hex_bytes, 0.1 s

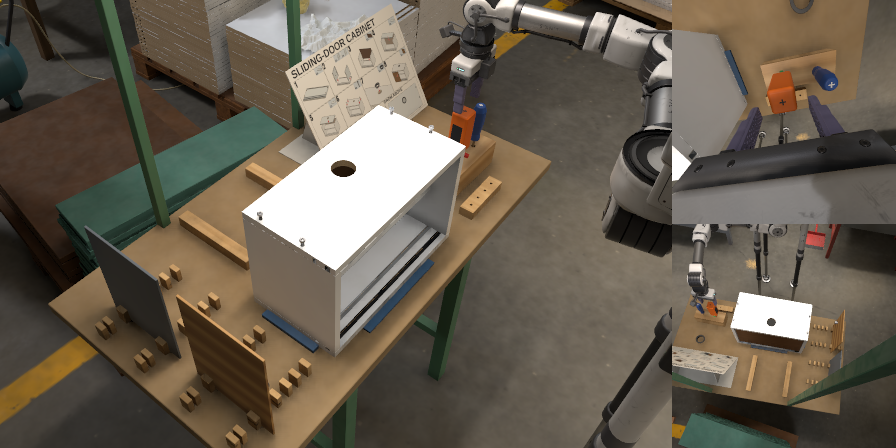R 297 858 1202, 1 100 0, 61 0 79, 65. Base. Camera 1114, 0 72 69, 100 -1 0

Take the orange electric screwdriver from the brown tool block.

8048068078047ED81067D800800800
